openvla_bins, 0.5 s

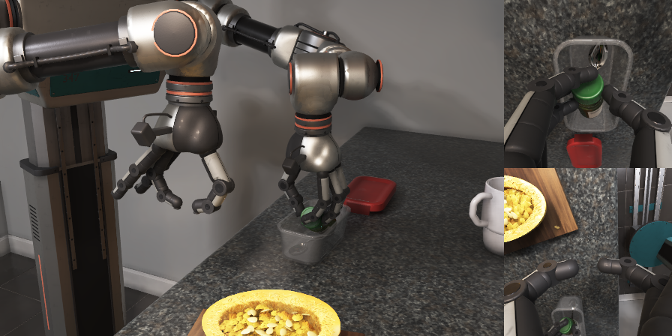R -88 57 730, -5 97 24, -88 -16 46, 19, tips 0 -19 129, 23 103 129, 0 18 131, -23 100 131. L 104 75 926, 4 92 39, -83 -19 53, 32, tips 0 24 144, 23 1 143, 0 -26 147, -23 -18 146. Base. Camera 1365, 1 -95 -32

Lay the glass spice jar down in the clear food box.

128 128 128 128 128 128 38 128 128 128 128 128 128 128 128 128 128 128 128 129 132 130 128 128 128 36 128 128 129 128 128 128 128 129 128 128 128 128 128 128 128
